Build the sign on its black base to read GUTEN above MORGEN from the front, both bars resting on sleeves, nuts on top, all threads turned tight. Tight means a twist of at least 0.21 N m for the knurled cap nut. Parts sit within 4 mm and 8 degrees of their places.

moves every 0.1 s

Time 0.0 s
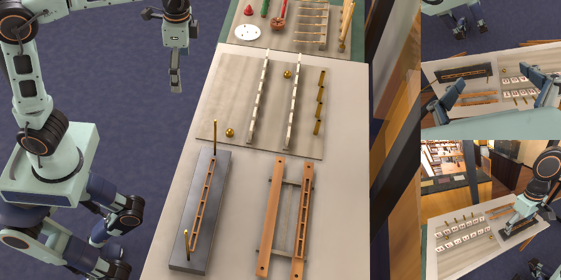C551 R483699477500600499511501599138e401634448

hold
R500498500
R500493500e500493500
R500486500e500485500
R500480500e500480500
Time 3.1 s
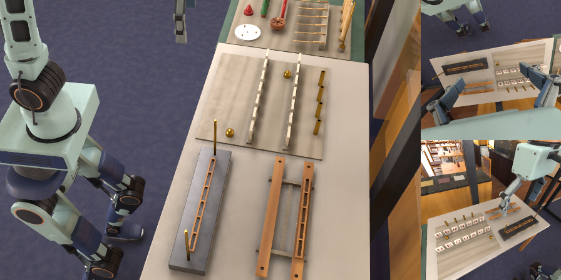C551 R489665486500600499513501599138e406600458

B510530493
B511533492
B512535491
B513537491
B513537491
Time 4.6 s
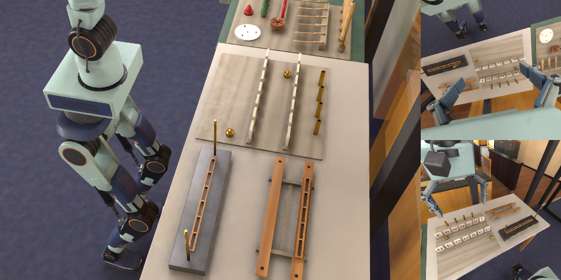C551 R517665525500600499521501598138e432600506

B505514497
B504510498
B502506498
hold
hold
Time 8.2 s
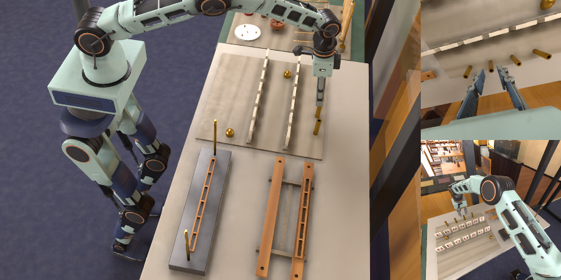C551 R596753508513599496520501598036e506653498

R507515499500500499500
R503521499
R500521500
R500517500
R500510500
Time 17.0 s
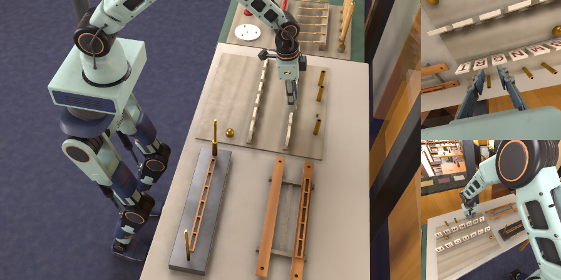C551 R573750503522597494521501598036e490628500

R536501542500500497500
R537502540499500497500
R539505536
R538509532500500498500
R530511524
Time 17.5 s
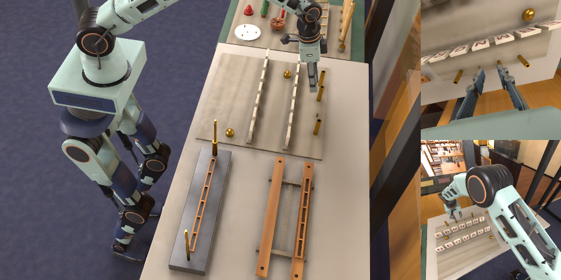C551 R594752524524597493521502598036e502643512

R520511517
R510507508
hold
hold
hold
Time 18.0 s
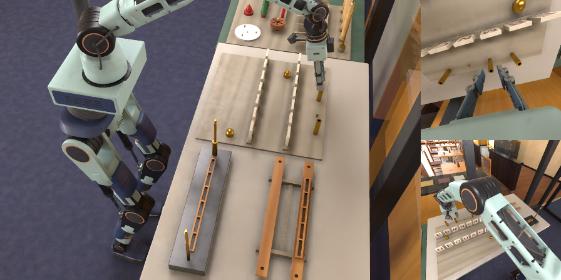C551 R599754528525597493521501598036e505649515

hold
hold
R505502499
R509505498
R507513499500499500500
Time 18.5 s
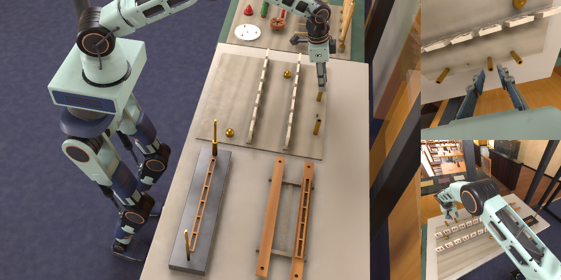C551 R601755528525597493521501598036e506651515

R503519500500499499500
R501519500
R500515500
R500508500
hold
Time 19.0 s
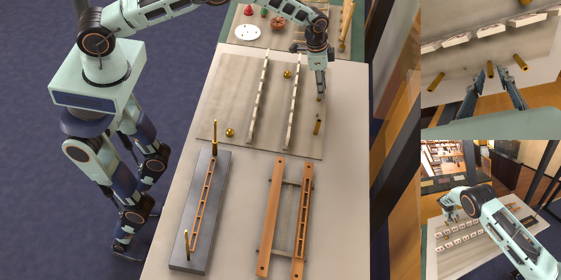C551 R602764528526596494520501598036e508656515

hold
hold
R500500500500500500464
hold
hold
hold
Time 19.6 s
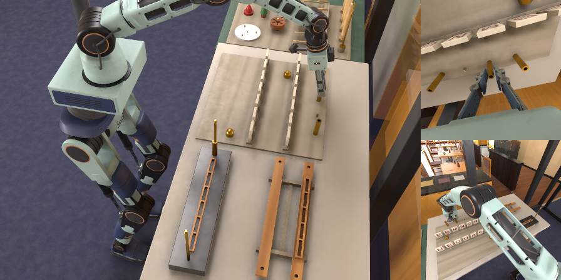C551 R602764528526596494520501598016e508656516

hold
hold
R500498500
R500490500
R499481498
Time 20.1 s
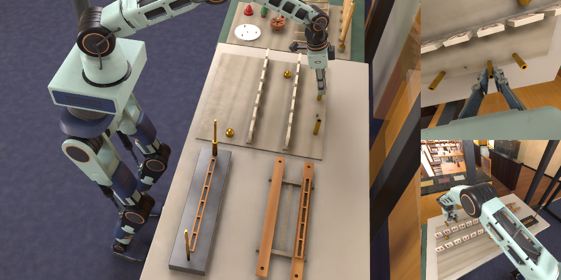C551 R602761528526596494520501598015e508655515

R493476489e492480487
R485476477e487472481
R477479466
R473483461
R471485457
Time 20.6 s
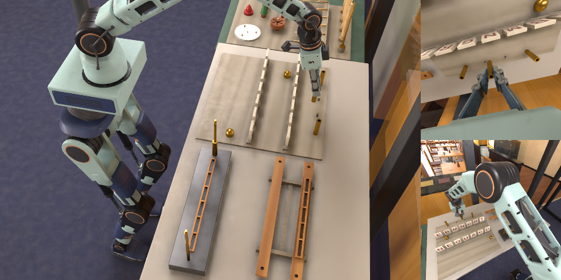C551 R593751514527596494520501598015e500640506

R469486455
R469487456
R469487456
R469488456
R468488456
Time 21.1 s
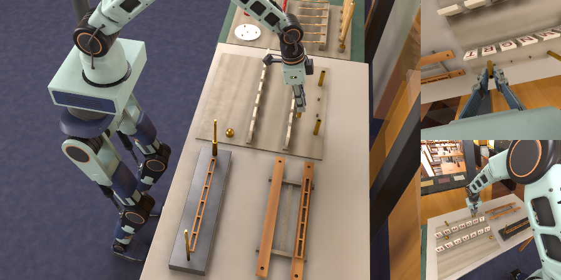C551 R573743488527596494520501598015e486626493

R469488456
R469488456
R468488456
R468488456
R468488455
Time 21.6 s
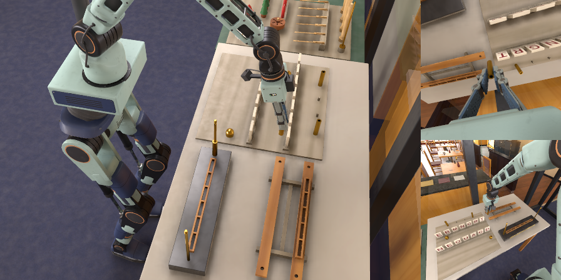C551 R556737464526596494520501598015e471617483

R468489455
R468489456
R467489456
R468489457
R467488455
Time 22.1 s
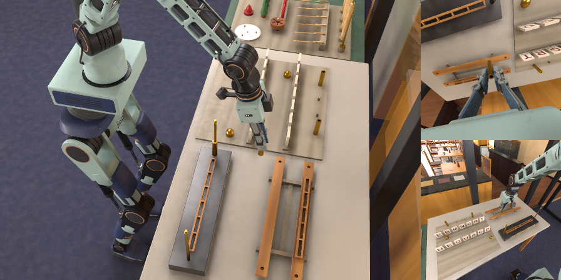C551 R539732443526596494520501598015e457613475

R468489456
R467489456
R467489456
R467488455e479500486
R468489456
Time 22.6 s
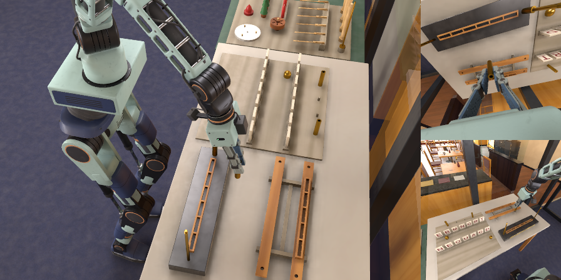C551 R521725419525597494520501598015e445612468

R467490456
R467489456
R468489456
R467490456
R467490456
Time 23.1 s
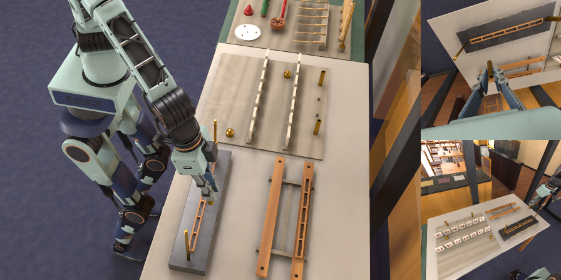C551 R501719394525597495520500598015e437614461

R468490457
R470491459
R475494467
R482497475
R491499488
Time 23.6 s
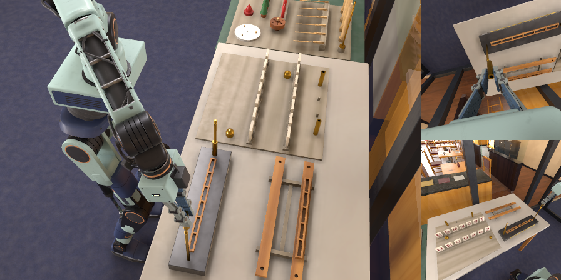C551 R488716376525597494520500598015e432619452

hold
hold
hold
R501503500
R502506500
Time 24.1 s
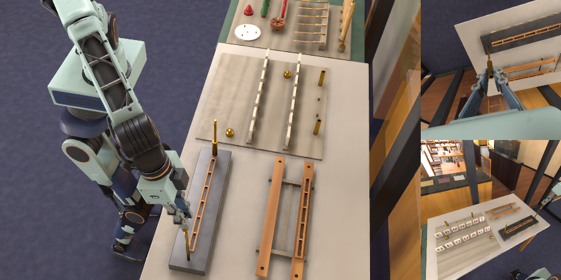C551 R488716376525597494520501598015e431620452

R502508500
R500507500
R499504500
hold
R500500500
hold
R500501500
